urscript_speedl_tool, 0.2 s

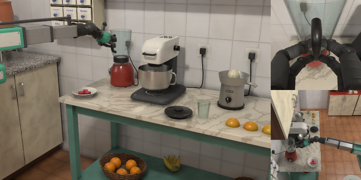R -145 352 1978, 43 47 77, 88 -2 -47, 1, tips 19 -8 145, 18 9 145, -18 12 145, -18 -11 144. Camera 658, 0 31 95, 100 0 0

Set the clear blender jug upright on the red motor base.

speedl(in_tool([0.044, -0.033, 0.102, 0.00, -0.01, 0.01]), a=5)
rq_move(255)
set_thumb([0.000, 0.000, 0.000])
set_index([0.000, 0.000, 0.000])
set_middle([0.000, 0.000, 0.000])
set_ring([0.000, 0.000, 0.000])
